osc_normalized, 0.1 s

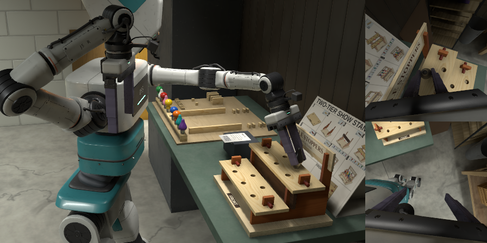R 179 -320 372, 0 0 -100, 0 -100 0, 128. L 676 -62 174, 40 -27 -87, -59 -81 -2, 34. Base. Camera 504 -1326 786, -15 92 -37, 99 17 2

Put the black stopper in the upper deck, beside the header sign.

[0.000, 0.000, 0.000, 0.000, 0.000, 0.000, -1.00, 0.001, -0.002, -0.009, 0.000, 0.000, 0.000, 0.22, 0.000, 0.000, 0.000]
